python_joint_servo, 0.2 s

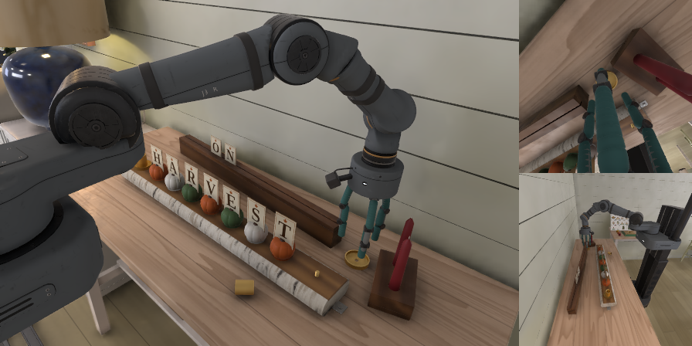R joints -3 32 68 60 -16 61 -49, 638 -223 62, -1 1 -100, 7 -100 -1, 71. Torso joints 844. Base. Camera 22 -456 570, 66 57 -49, 67 -74 3
arm.servo_j([-0.055, 0.559, 1.190, 1.055, -0.282, 1.060, -0.864])
arm.gripper.move(0.071)
torso.move(0.844)
base.move(0.000, 0.000, 0.000)

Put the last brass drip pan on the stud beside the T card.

arm.servo_j([-0.054, 0.561, 1.204, 1.052, -0.278, 1.048, -0.861])
